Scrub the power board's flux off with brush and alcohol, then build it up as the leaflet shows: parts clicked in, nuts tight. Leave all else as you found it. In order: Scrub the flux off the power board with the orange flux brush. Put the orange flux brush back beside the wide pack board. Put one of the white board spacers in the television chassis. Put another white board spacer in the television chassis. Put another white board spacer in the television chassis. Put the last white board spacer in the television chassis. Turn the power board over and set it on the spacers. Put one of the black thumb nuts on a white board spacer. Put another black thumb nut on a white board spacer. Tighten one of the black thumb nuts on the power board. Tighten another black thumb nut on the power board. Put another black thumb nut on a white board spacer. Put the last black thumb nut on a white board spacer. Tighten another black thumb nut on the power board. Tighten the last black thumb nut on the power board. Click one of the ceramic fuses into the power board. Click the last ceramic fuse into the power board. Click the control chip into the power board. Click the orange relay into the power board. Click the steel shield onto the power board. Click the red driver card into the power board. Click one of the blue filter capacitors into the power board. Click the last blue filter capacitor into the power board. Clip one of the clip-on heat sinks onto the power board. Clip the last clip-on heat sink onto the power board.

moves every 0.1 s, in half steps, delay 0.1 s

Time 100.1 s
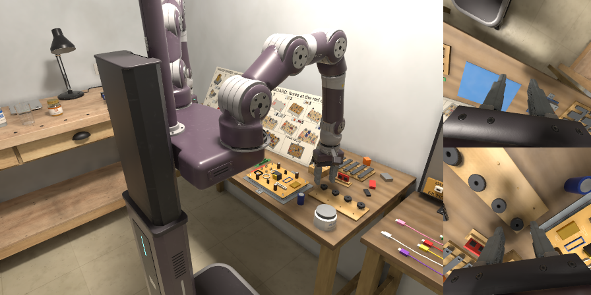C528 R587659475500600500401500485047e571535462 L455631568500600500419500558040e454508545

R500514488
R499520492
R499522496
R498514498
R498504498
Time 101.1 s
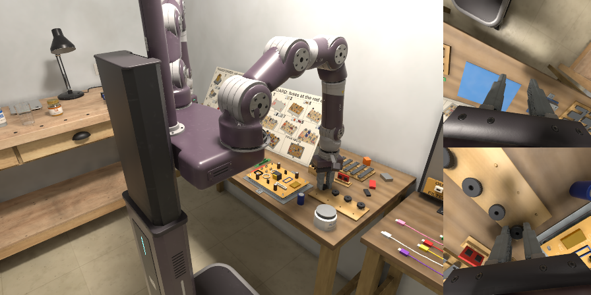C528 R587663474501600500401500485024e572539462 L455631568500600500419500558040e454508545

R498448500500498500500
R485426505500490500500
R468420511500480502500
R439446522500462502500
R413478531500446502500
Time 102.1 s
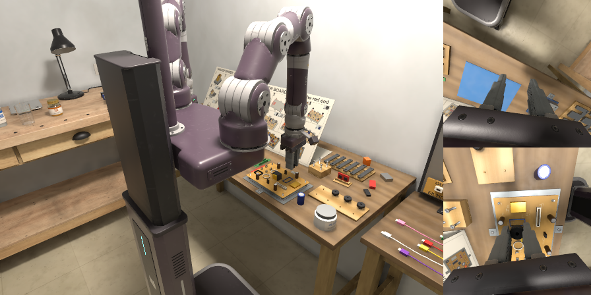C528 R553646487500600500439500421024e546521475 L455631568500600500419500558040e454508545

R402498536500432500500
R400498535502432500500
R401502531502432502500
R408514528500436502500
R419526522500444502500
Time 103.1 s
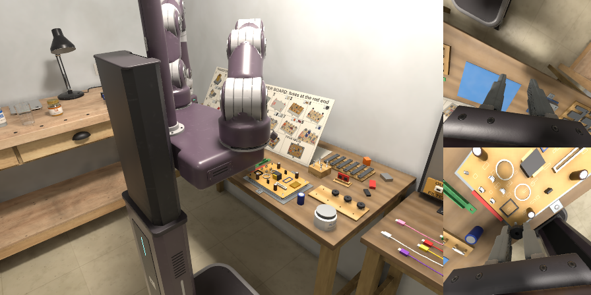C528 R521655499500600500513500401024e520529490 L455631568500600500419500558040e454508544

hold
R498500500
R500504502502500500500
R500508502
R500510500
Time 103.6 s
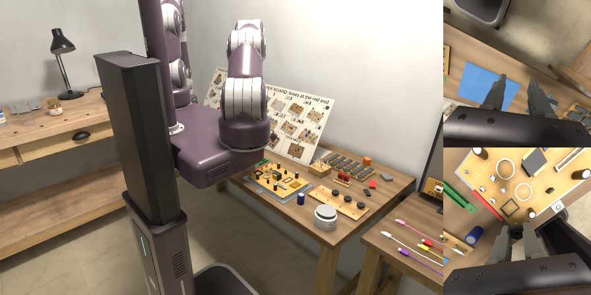C528 R521656500500600501513501401024e520530491 L455631568500600500419500558040e454508545

R498510498
R498510498
R500510498
R500510498
R500508498
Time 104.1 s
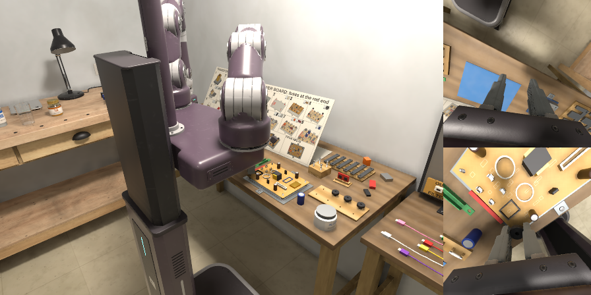C528 R520659500500600501513501401024e520533492 L455631568500600500419500558040e454508545

R500508498
R500510498
Re494508479
Re494504477
Re494504477
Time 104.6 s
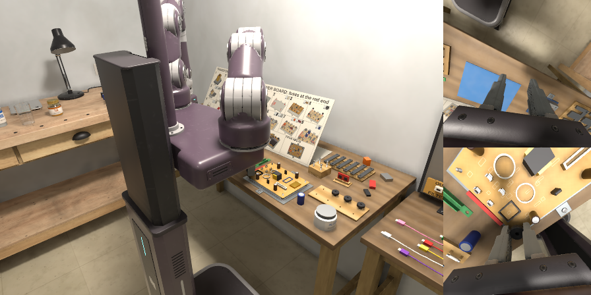C528 R520661500500600501513501401024e520535492 L455631568500600500419500558040e454508545

Re494504477
hold
hold
R500498498
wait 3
R500498498500500500510
R500498498500500500509
R500496498
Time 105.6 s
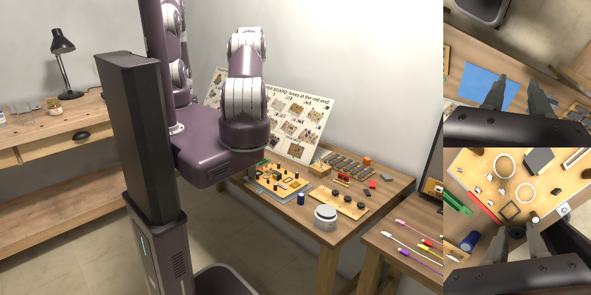C528 R521661500500600501513501401033e520535492 L455631568500600500419500558040e454508545

R500474498
R503448496500502500504
R531446483500514500500
R565456467500528500506
R587474456500538500500
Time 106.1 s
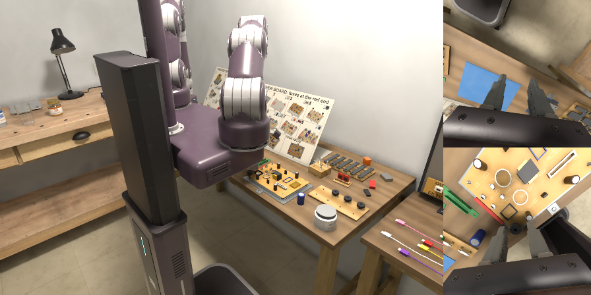C528 R530650495500600502499502400041e526524487 L455631568500600500419500558040e454508545

R598490452498542500503
R602498451498544500500
R601498455498542498500
R602498453498542498500
R602498453498542500503
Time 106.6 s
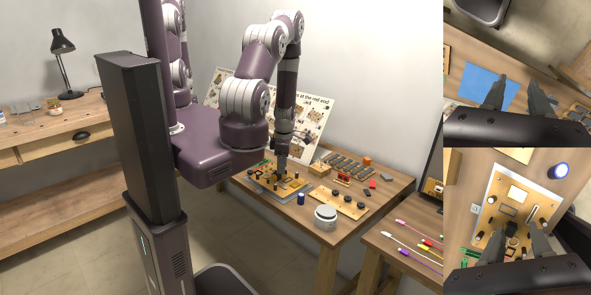C528 R555650483500600500463501407044e550524475 L455631568500600500419500558040e454508545

R602498453498540500500
R604496453500538500500
R604498453500538498500
R602500451498538498500
R594510452498536498500
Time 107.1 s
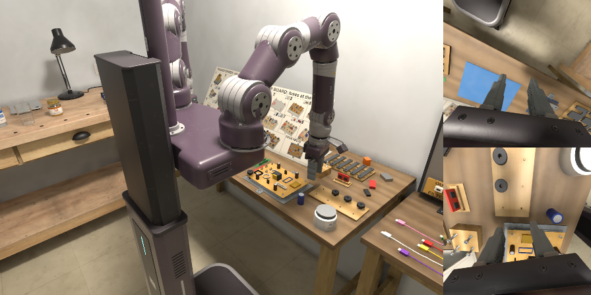C528 R585650469500600500430500429047e568525460 L455631568500600500419500558040e454508545

R583524458498530498500
R554540473498520498500
R520548489
R503534496
hold
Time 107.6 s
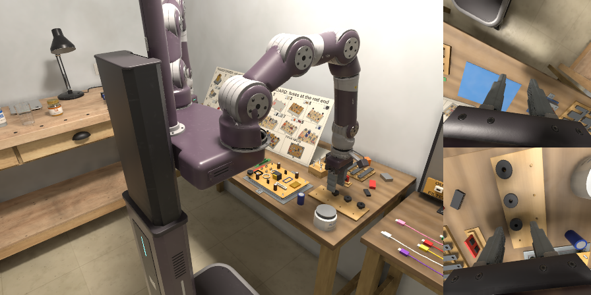C528 R594659465500600499422500437047e575536455 L455631568500600500419500558040e454508545

hold
hold
R502510498502500500495 L518502481500492500500
R502522498502500500490 L539508464500482500500
R505524497 L556512449500474500500
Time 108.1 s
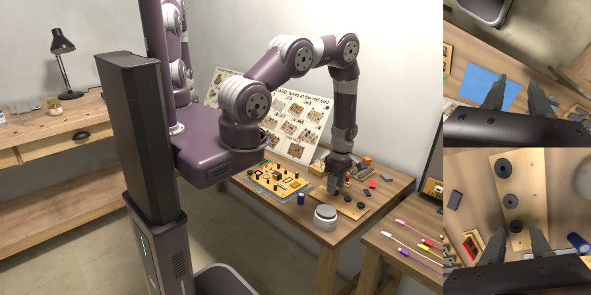C528 R594661465500600500422500437037e576538455 L459632564499600500415499553040e457509544

R503520496502500500500 L568516435500468500500
L573516432500466500500
R500502498500500500463 L573516430500466498500
L572518427500466498500
R498494500 L570520427500466498500
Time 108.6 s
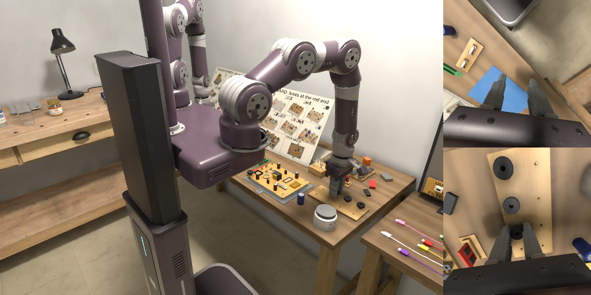C528 R595664465500600500422500437024e577541455 L480638544500600500402500521040e474511538

R498474500 L569518429500466500500
R496452501500498500500 L571514431500466500500
R481438515500488500500 L571512429498468498500
R462438530500476500500 L569512429498468498500
R441460546500464502500 L570512427498466498500e541516428
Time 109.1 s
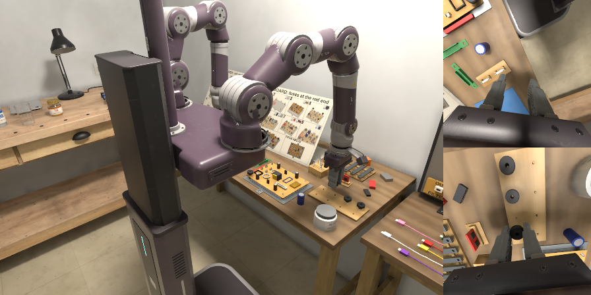C528 R591652468501600500428501430024e572529456 L497643526498600501400498493040e493516523

R426486560502456502500 L570514427499466496500e542516432
R421498565502452502500 L570516427499468496500e540518432
R426504560502454502500 L570516427498468498500e542520436
R448518540502468502500 L568516427496470497500e545520441
R475530518502484500500 L563520432496472497500
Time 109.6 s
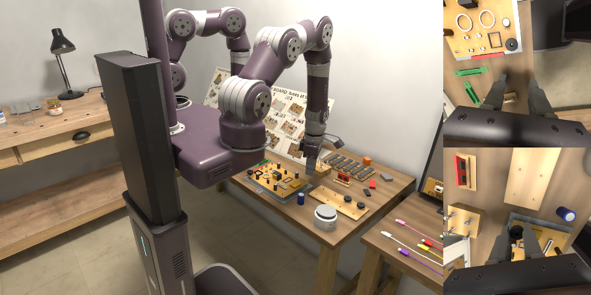C528 R573652483500600501460500408024e561528469 L515648506499600501407499463040e508522504

R491524505 L543530455498480498500e527532464
L520536479
L505524493
Le491508503
Le496500501
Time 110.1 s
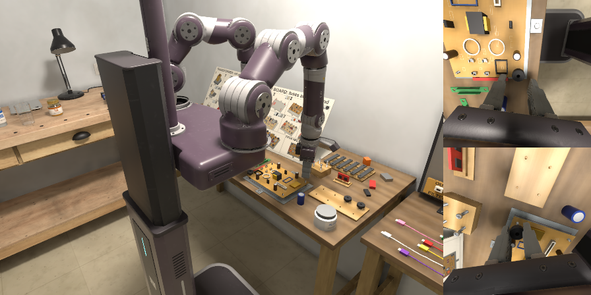C528 R572655484500600501462501408024e561531470 L520655500499600500411500455040e512528499

Le497500504
L500498500e498500502
Le500500502
R498498502 Le500500500
Le500500500
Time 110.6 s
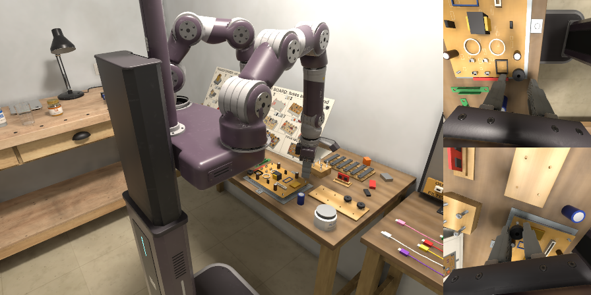C528 R572655484500600501462501408024e561531471 L520655500500600500411500455040e512528500

Le500500500
Le500500500
Le500500500
Le500500500
hold
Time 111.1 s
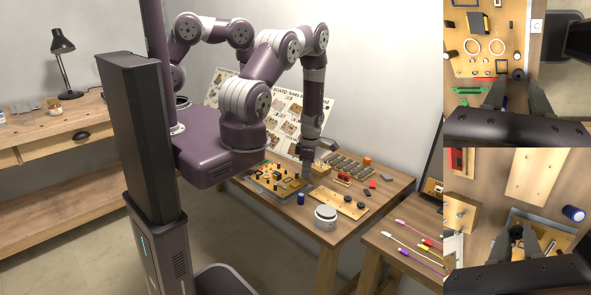C528 R572655484500600501462501408024e561531471 L520655500500600500411500455040e512528499

hold
R498500498
R499506496498500498500
R500508498
R498508500
R498508500
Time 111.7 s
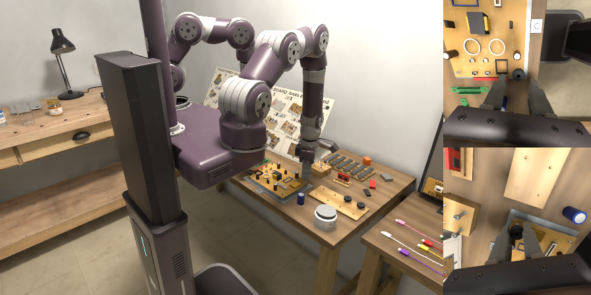C528 R573657484500600500462500408024e561533471 L520655500500600500411500455040e512528500

R498510498
R498510498
R498510500
R498508500
R498508500
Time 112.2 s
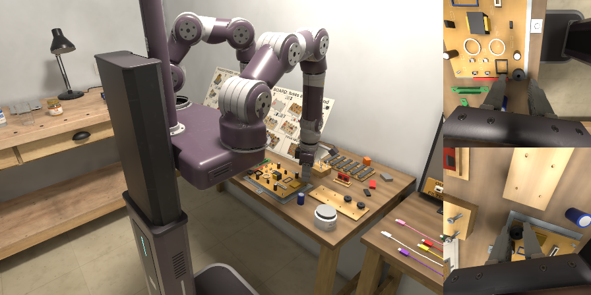C528 R573660484500600500462501408024e562535472 L521655500500600500411500455040e512528500

R498508498
hold
hold
L499512496500500500496
L499524492500502498493
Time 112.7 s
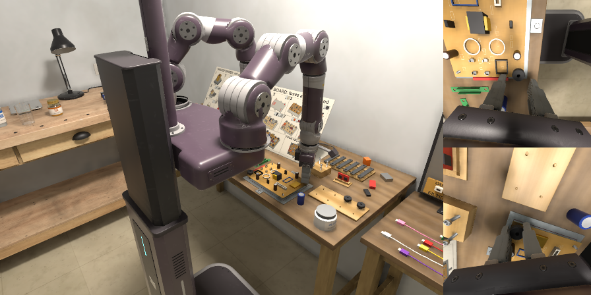C528 R572661484500600500462500408024e562536472 L520656499499600500411500455036e512530499

L499526492500504498500
L499522492
L499514494
hold
hold
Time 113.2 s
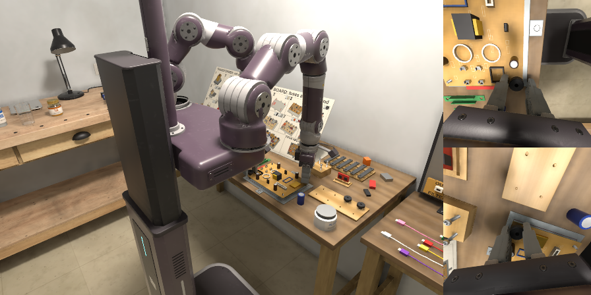C528 R572661484500600500462500408024e562536472 L521661498500600500410500457033e512535498

hold
hold
L500498500500502500467
hold
hold
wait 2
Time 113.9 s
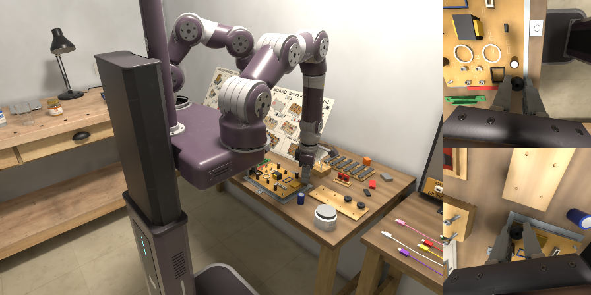C528 R572661484500600500462500408024e562536472 L521661498500600500409500458023e512535498

hold
L498500500
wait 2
R498500500500544500500 L498500500500544500500
R498500500500588500500 L498500500500588500500
R498500500500602500500 L498500500500602500500
R498500500500604500500 L498500500500602500500
R498500500500606500500 L498500500500602500500
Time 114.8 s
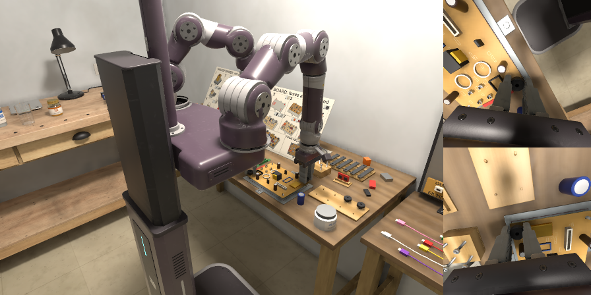C528 R572661484500600500410500456024e562536472 L521661498500600500404500529023e511535498

R498500500500606500500 L498500500500604500500
R498500500500604500500e504502501 L498500500500604500500e488504500
R498500500500606500500 L498500500500602500500
R498500500500606500500e498504498 L498500500500602500500e518500503
R498500500500606500500 L498500500500604500500
